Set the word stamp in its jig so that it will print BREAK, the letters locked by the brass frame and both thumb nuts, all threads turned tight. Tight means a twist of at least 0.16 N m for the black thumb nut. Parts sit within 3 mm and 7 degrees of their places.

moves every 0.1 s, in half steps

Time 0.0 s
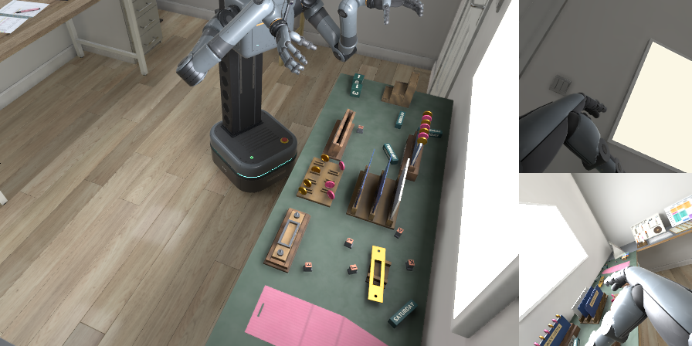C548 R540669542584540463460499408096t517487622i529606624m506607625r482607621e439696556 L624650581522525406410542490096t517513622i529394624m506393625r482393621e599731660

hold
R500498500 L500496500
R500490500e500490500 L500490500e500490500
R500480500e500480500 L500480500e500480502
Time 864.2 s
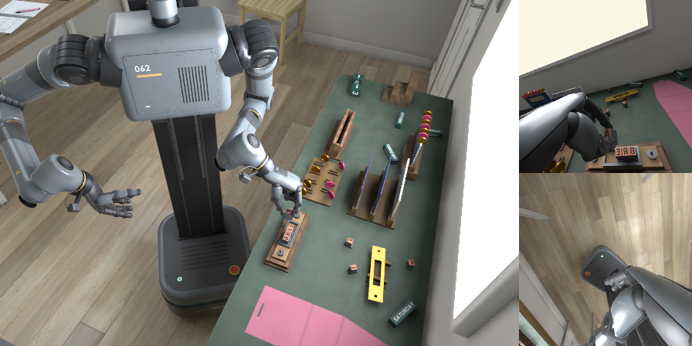C548 R413709413588540527456589511096t517487622i529606623m506607625r482607621e326661465 L521712411511594468401513503003t517468623i525441625m506455563r486458556e501692514

L502500502
L502500502
hold
hold
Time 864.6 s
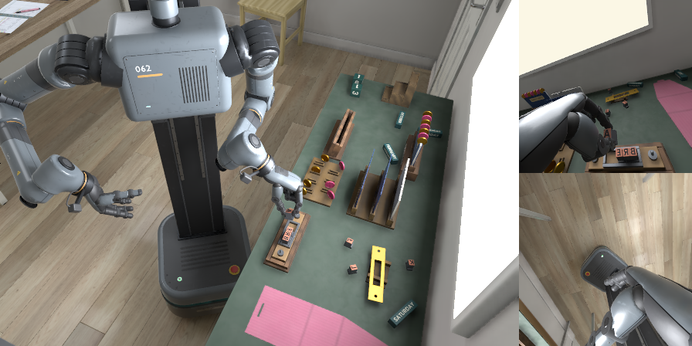C548 R414709413587540528456589511096t517487622i529606623m506607625r482607621e326661465 L522712412511594469401513502003t517468623i525441625m506455563r486458556e501691514

hold
L500500498
L492498492500504500500
L484496483502506502500
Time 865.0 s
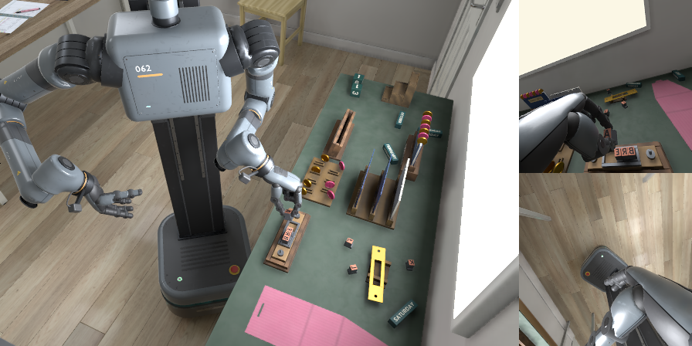C548 R414709413587540528456589511096t517487622i529606623m506607625r482607621e326661464 L521711411511594469401513504003t517468623i525441625m506455563r486458556e501692514

L481500480500506502500
L481504480500508500500
L489502488
L497500497
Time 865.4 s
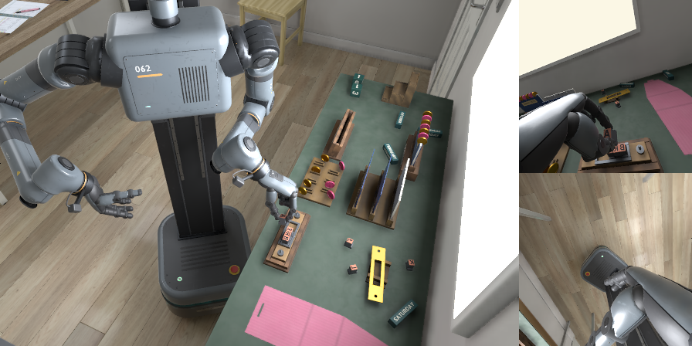C548 R414709413587540528456589511096t517487622i529606623m506607625r482607621e326661465 L518712407509595469401512508003t517468623i525441625m506455563r486458556e500693510

L500500500498500500500
hold
hold
B500500501
B500500511
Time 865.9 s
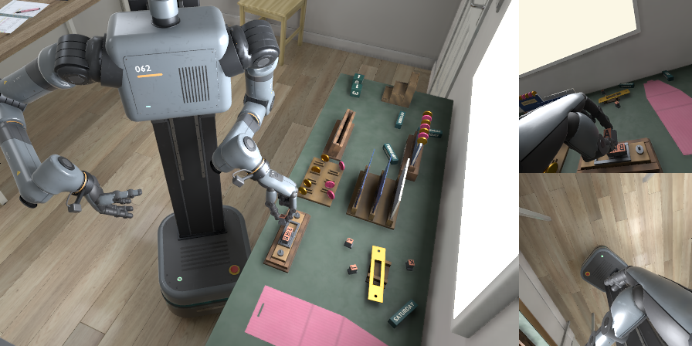C548 R414709413587540528456589511096t517487622i529606623m506607625r482607621e326661465 L518712407509594468401512508003t517468623i525441625m506455563r486458556e500693511

B500500529
R502500500 L502500502 B500500546
B500500553
B500500547
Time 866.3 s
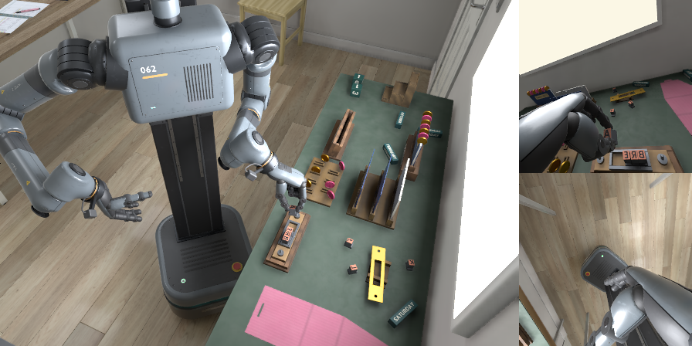C548 R422709410584540538455589506096t517487622i529606623m506607625r482607621e329661451 L527712417513594469401512496003t517468623i525441625m506455563r486458556e497693517

B500500532
hold
R496500501 L496498499
hold
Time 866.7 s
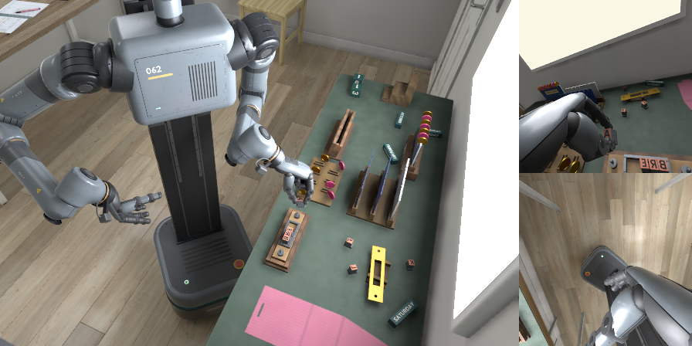C548 R427709409581540543455589503096t517487622i529606623m506607625r482607621e331661445 L530712422515594470401512490003t517468623i525441625m506455563r486458556e495693521

hold
hold
hold
hold
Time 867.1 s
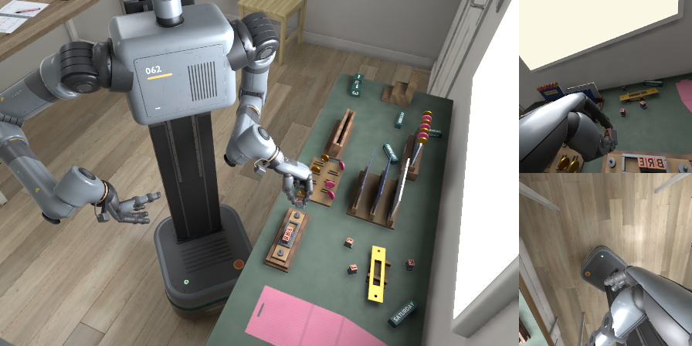C548 R426709409581540543455589503096t517487622i529606623m506607625r482607621e331661445 L530712422514594470401512491003t517468623i525441625m506455563r486458556e495693520

L500500502
L507498511500496500500e513498505
L513496520502494502500e515496511
L518498523502492500500e506494515
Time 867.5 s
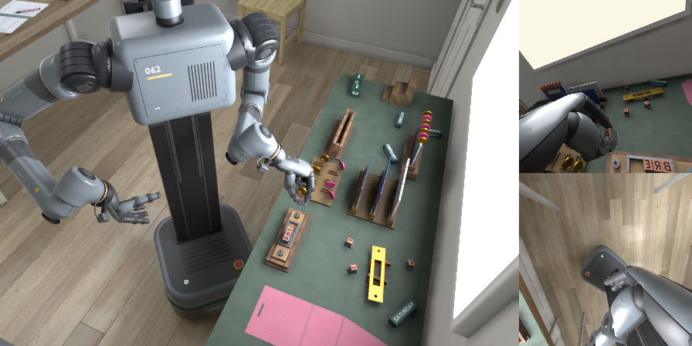C548 R426709409581540543455589504096t517487622i529606623m506607625r482607621e331661445 L532711425515595471401512488003t517468623i525441625m506455563r486458556e497693522

L516504523500492498500
L507502515
hold
hold
hold
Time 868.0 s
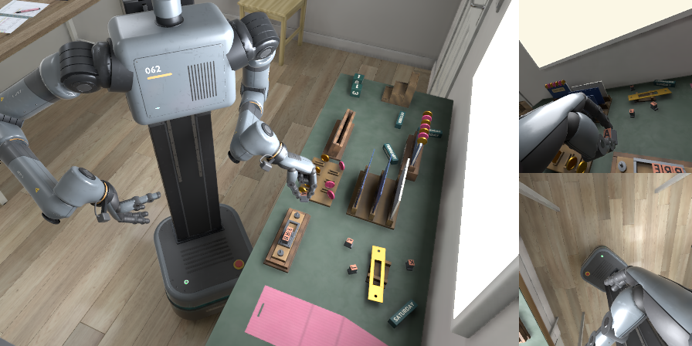C548 R426709409581540543455589503096t517487622i529606623m506607625r482607621e331661445 L533712427517594471402513485003t517468623i525441625m506455563r486458556e497691524

B500500495
B500500480
B500500461
B500500449
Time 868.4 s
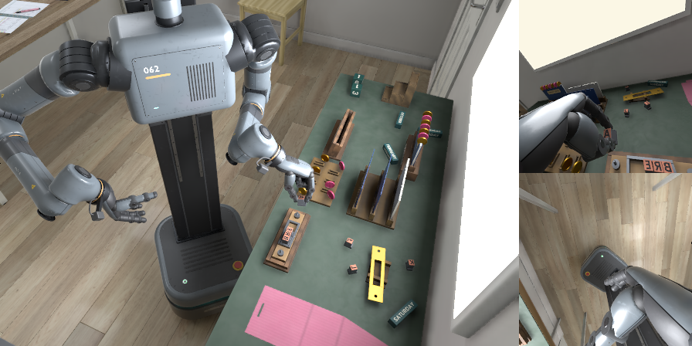C548 R422709410583540538455589506096t517487622i529606623m506607625r482607621e329661451 L530712422515594470401513491003t517468623i525441625m506455563r486458556e499691521

R496500501 L498500498 B500500449
B500500460
B500500478
R504500499 L502500502
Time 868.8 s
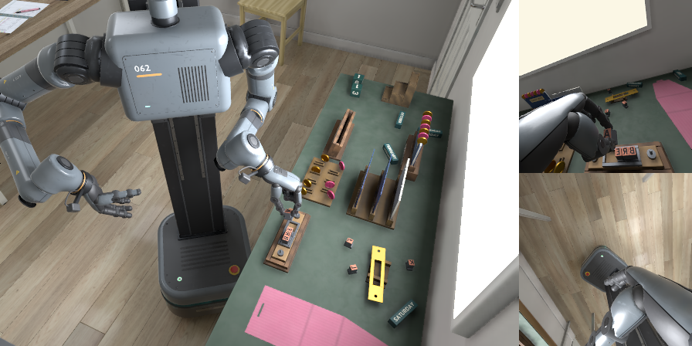C548 R413709413588540527456589512096t517487622i529606623m506607625r482607621e325661466 L521712411511594469401513503003t517468623i525441625m506455563r486458556e503691513

hold
L502500502
hold
hold
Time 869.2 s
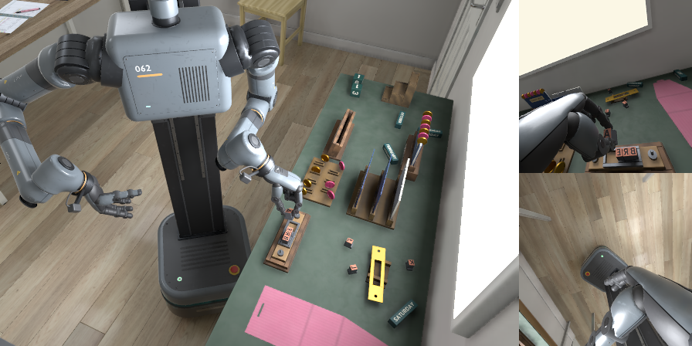C548 R413709413587540528456589511096t517487622i529606623m506607625r482607621e326661465 L522712412511594469401513503003t517468623i525441625m506455563r486458556e503691514

hold
L500500498
L492498492500504500500
L484496483500506502500
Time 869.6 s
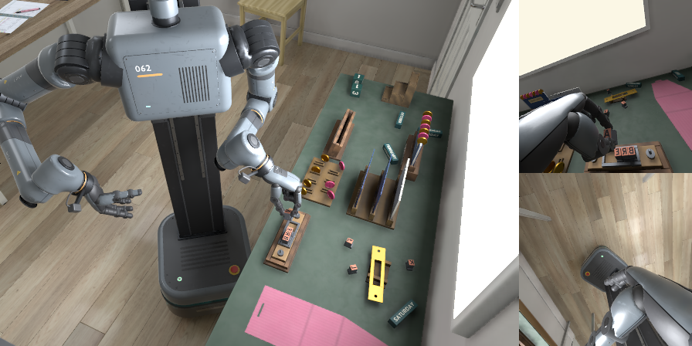C548 R413709413587540528456589511096t517487622i529606623m506607625r482607621e326661465 L521711411511594469401513504003t517468623i525441625m506455563r486458556e503692513

L481500480500506502500
L481504480500506500500
L489502488
L497500497498502500500
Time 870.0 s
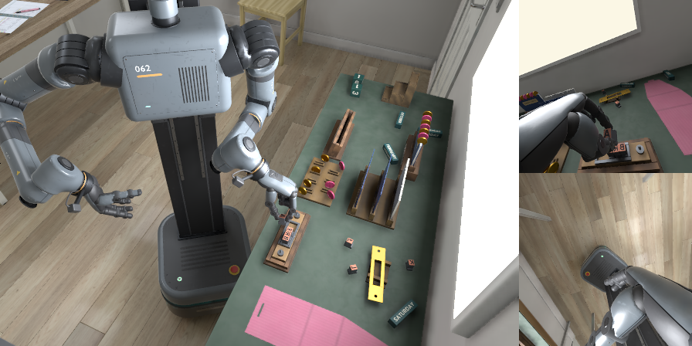C548 R413709413587540528456589511096t517487622i529606623m506607625r482607621e326661465 L518712407509594468401512507003t517468623i525441625m506455563r486458556e502693510

hold
hold
B500500501
B500500511
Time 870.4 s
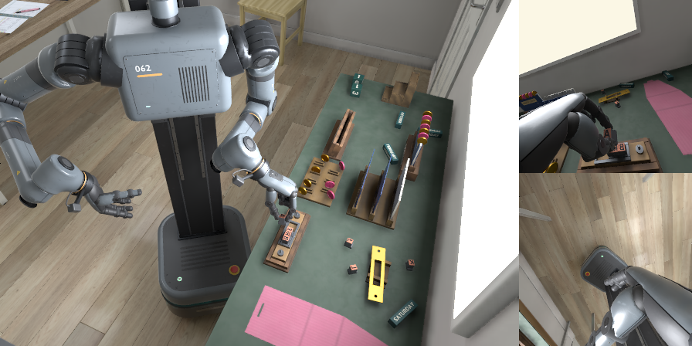C548 R413709413587540528456589511096t517487622i529606623m506607625r482607621e326661465 L518712408509594468401512508003t517468623i525441625m506455563r486458556e502693510

B500500529
R502500500 L502500502 B500500547
L504500501 B500500553
B500500547
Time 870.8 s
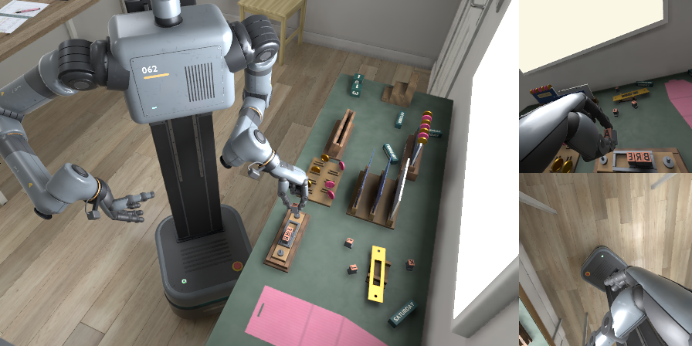C548 R424709410583540539455589505096t517487622i529606623m506607625r482607621e329661451 L528712419513594469401512494003t517468623i525441625m506455563r486458556e499693518

B500500531
B500500512
R496500501 L496500499
L498500498
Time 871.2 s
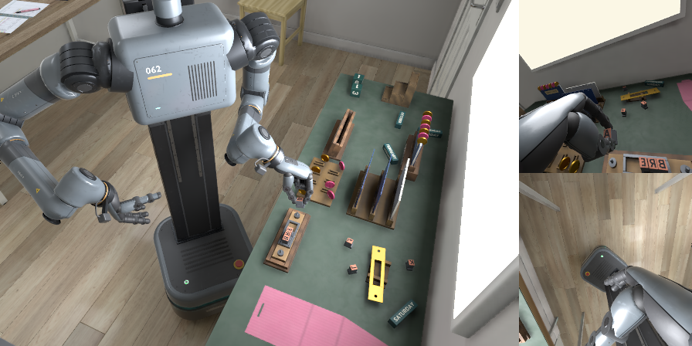C548 R426709409581540543455589503096t517487622i529606623m506607625r482607621e331661445 L530712422515594470401512490003t517468623i525441625m506455563r486458556e497693521

hold
hold
hold
hold
L500500502t504483494
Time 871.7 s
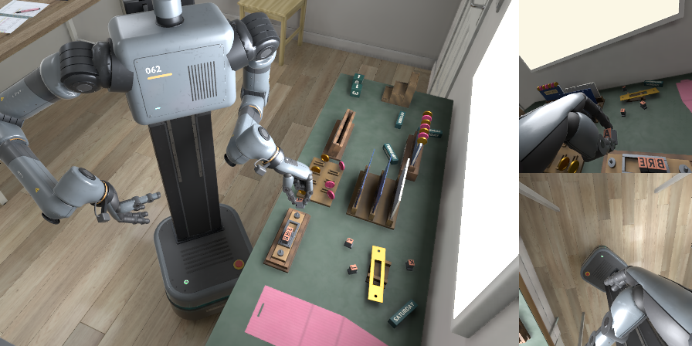C548 R426709409581540542455589504096t517487622i529606623m506607625r482607621e331661445 L530712422514594470401512491003t517468623i525441625m506455563r486458556e497693521

L507498511500496500500
L513496520502494500500
L516498523502492500500
L516502523500492500500
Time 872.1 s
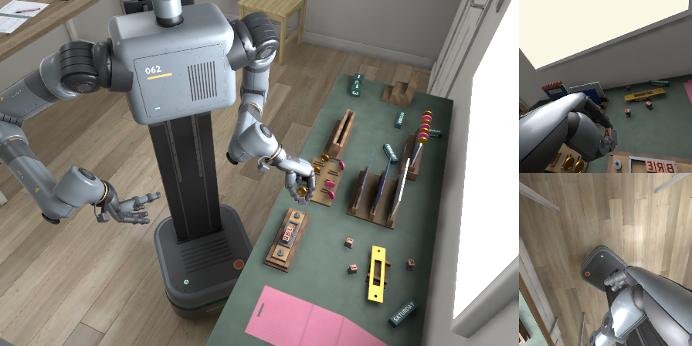C548 R426709409581540542455589504096t517487622i529606623m506607625r482607621e331661445 L532711425516594471402512487003t517468623i525441625m506455563r486458556e496692523

L509502514
hold
hold
hold
B500500495
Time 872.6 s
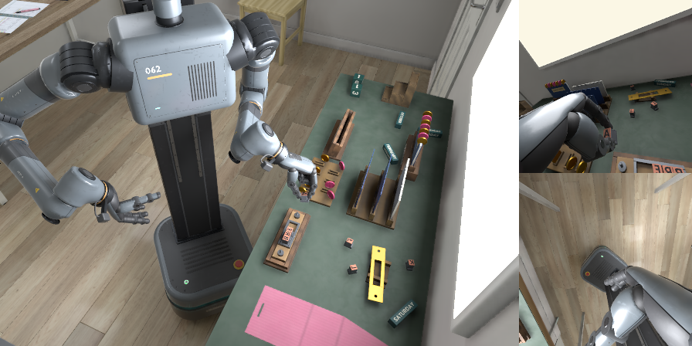C548 R426709409581540543455589504096t517487622i529606623m506607625r482607621e331661445 L534712427516594471402512485003t517468623i525441625m506455563r486458556e496691524

B500500480
B500500461
R498500500 L498500498 B500500448
R496500501 B500500448
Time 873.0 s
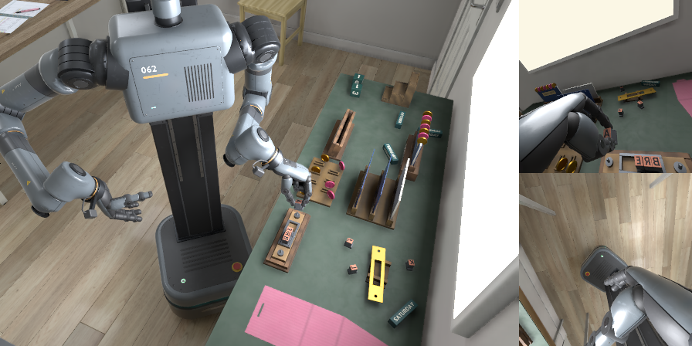C548 R419709411585540534455589508096t517487622i529606623m506607625r482607621e328661456 L528712418513594470401512495003t517468623i525441625m506455563r486458556e499691518

B500500459
B500500479
R504500499 L502500502
hold
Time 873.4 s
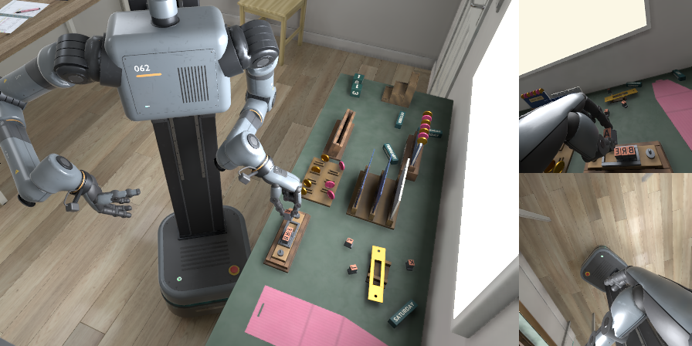C548 R413709413588540527456589512096t517487622i529606623m506607625r482607621e325661466 L521712411511594469401512503003t517468623i525441625m506455563r486458556e502691513

L502500502
hold
hold
L500500500
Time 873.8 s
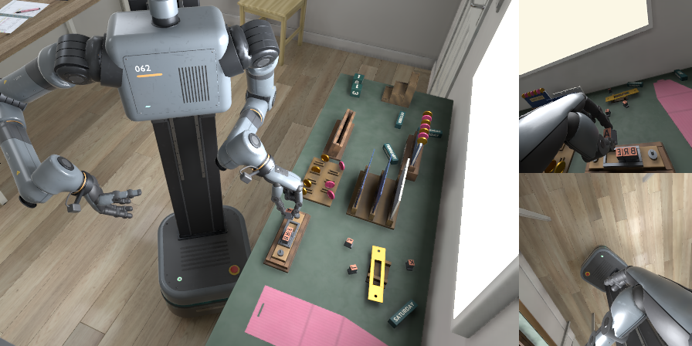C548 R413709413587540528456589511096t517487622i529606623m506607625r482607621e326661465 L522712412511594469401512502003t517468623i525441625m506455563r486458556e502691514

hold
hold
hold
L498500498
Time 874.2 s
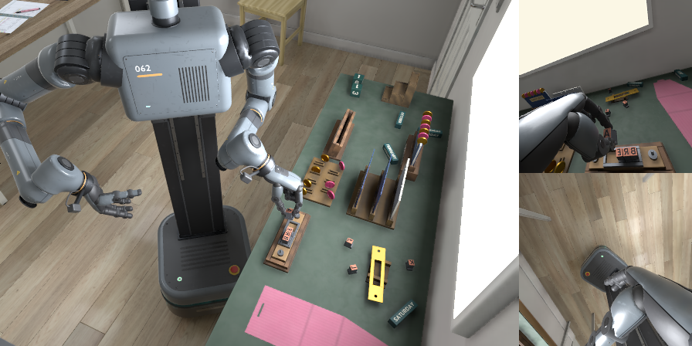C548 R413709413587540528456589511096t517487622i529606623m506607625r482607621e326661465 L522712412511594469401512502003t517468623i525441625m506455563r486458556e502691514

L492498492500504500500
L486496483502506500500
L481500480500506500500
L481502480498508500500
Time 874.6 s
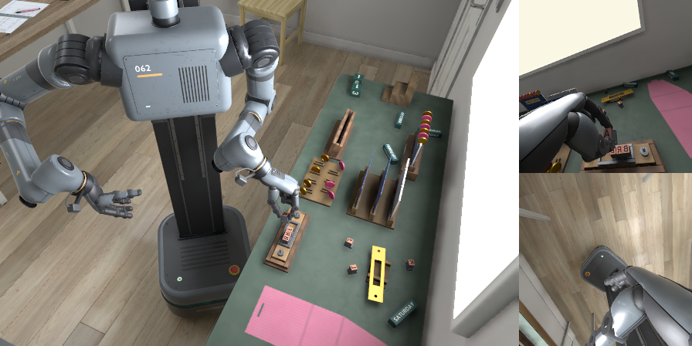C548 R413709413587540528456589511096t517487622i529606623m506607625r482607621e326661465 L519712408510594468401512506003t517468623i525441625m506455563r486458556e502693511

L489502488
hold
hold
hold
L500500500
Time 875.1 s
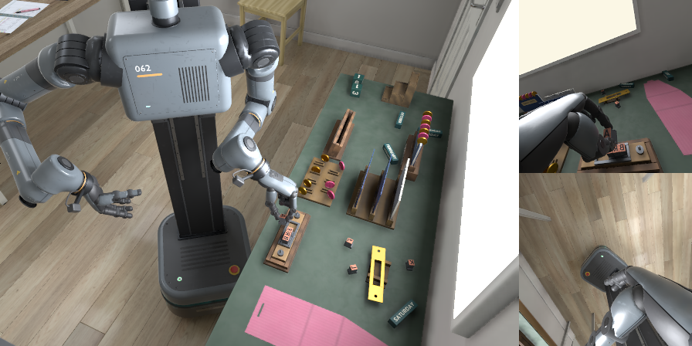C548 R413709413587540528456589511096t517487622i529606623m506607625r482607621e326661465 L518712407509594468401512508003t517468623i525441625m506455563r486458556e502693510

B500500506
B500500520
B500500538
L502500502 B500500551
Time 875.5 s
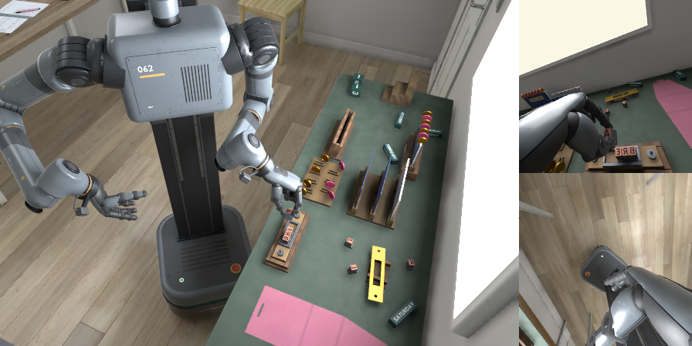C548 R418709411585540534455589508096t517487622i529606623m506607625r482607621e327661459 L523712413512594469401512501003t517468623i525441625m506455563r486458556e500693514

R504500499 Lt504484495 B500500552
B500500541
B500500521
hold
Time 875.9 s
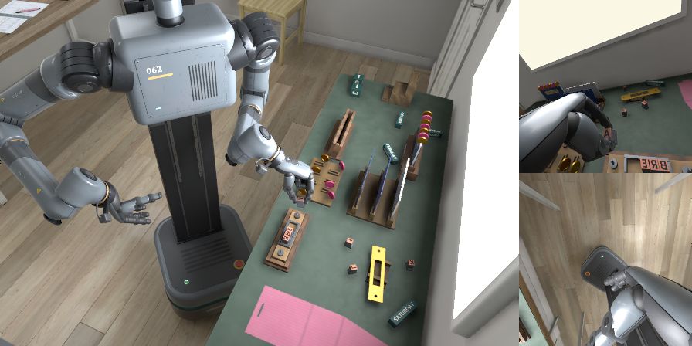C548 R427709409581540543454589503096t517487622i529606623m506607625r482607621e331661444 L531712423515594470401512490003t517468623i525441625m506455563r486458556e496693521

R496500501
L498500498
hold
hold
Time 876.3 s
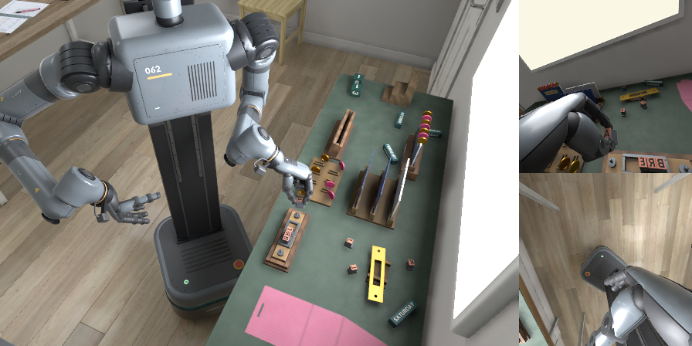C548 R426709409581540542455589504096t517487622i529606623m506607625r482607621e331661445 L530712422515594470401512491003t517468623i525441625m506455563r486458556e496693521

hold
hold
L507498511500496500500
L513496520502494500500
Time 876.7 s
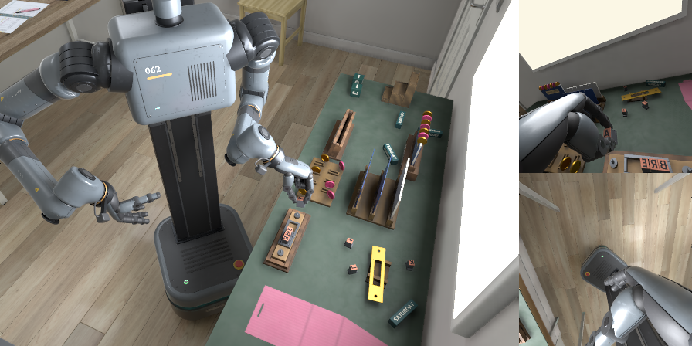C548 R426709409581540542455589504096t517487622i529606623m506607625r482607621e331661445 L531711423515594471401512489003t517468623i525441625m506455563r486458556e496693521

L516500525500492500500
L516502523500492500500
L509502514
hold
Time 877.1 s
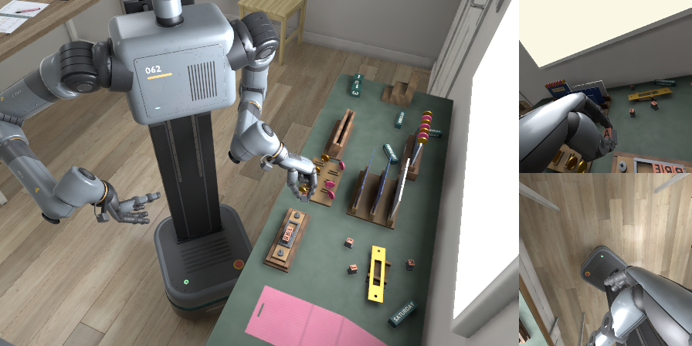C548 R426709409581540542455589504096t517487622i529606623m506607625r482607621e331661445 L534712427516594471402512485003t517468623i525441625m506455563r486458556e495691524

hold
hold
B500500495
B500500480
B500500462
